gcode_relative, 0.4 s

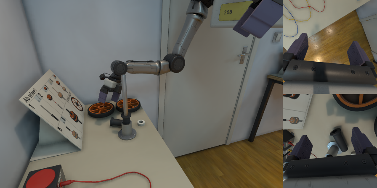R 583 -362 133, 42 -3 -91, -84 -39 -37, 94. L 496 173 471, 27 -40 -88, -87 -50 -4, 94. Base. Camera 879 304 475, -56 -72 -40, -79 61 -1

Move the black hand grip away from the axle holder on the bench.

T1 G91 G1 X-20.2 Y35.5 Z-31.0 A-3.3 B0.1 C13.9 S94.0
